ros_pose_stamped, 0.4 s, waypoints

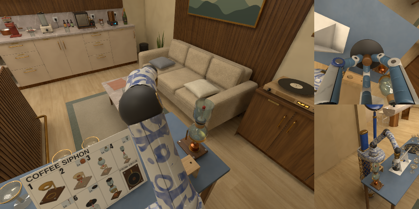R 561 -82 1073, 1 2 -100, 8 -100 -2, 17, tips 0 -18 146, 17 10 146, -10 5 146. Base. Camera 19 116 1621, 71 -32 -62, -41 -91 0
pose: {position: {x: 0.5605, y: -0.0821, z: 1.0733}, orientation: {x: -0.999, y: -0.038, z: -0.005, w: 0.008}}
gripper: {position: 0.0168}
thumb: {thumb_x: 0.0000, thumb_y: -0.0181, thumb_z: 0.1458}
index: {index_x: 0.0171, index_y: 0.0104, index_z: 0.1461}
middle: {middle_x: -0.0097, middle_y: 0.0055, middle_z: 0.1457}
base: {forward: 0.0000, left: 0.0000, turn_left: 0.000}

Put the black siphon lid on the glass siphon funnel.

pose: {position: {x: 0.5002, y: -0.1709, z: 1.1874}, orientation: {x: -0.993, y: 0.121, z: -0.002, w: 0.005}}
gripper: {position: 0.0022}
thumb: {thumb_x: 0.0000, thumb_y: -0.0066, thumb_z: 0.1401}
index: {index_x: 0.0013, index_y: 0.0002, index_z: 0.1372}
middle: {middle_x: 0.0041, middle_y: -0.0023, middle_z: 0.1370}
base: {forward: 0.0000, left: 0.0002, turn_left: 0.000}
